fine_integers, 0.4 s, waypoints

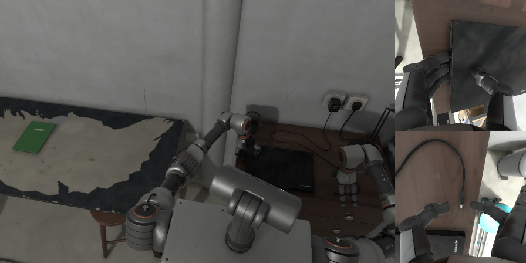R 538 -464 48, -4 -19 -98, -98 -17 7, 31, tips 0 -26 129, 23 101 131, 0 23 130, -23 99 132. L 662 -43 29, 0 -29 -96, -1 -96 29, 39, tips 0 29 145, 23 -28 146, 0 -28 146, -23 -28 146. Base. Camera -229 52 1225, 63 12 -76, 19 -98 0
53794,-46443,4843,22743,-19037,1360,3115,0,-2563,12904,2303,10115,13051,0,2322,13035,-2303,9944,13203,66244,-4323,2898,28512,-73,28,3875,0,2859,14478,2303,-2792,14639,0,-2786,14628,-2303,-2811,14643,0,0,0

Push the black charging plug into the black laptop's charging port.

53025,-47612,3979,20614,-20370,1375,3147,0,-2540,12874,2303,10233,12930,0,2399,13106,-2303,10279,12854,66254,-4407,1742,28762,-19,-62,4351,0,3364,14706,2303,-2812,14636,0,-2742,14645,-2303,-2864,14662,1,0,-2
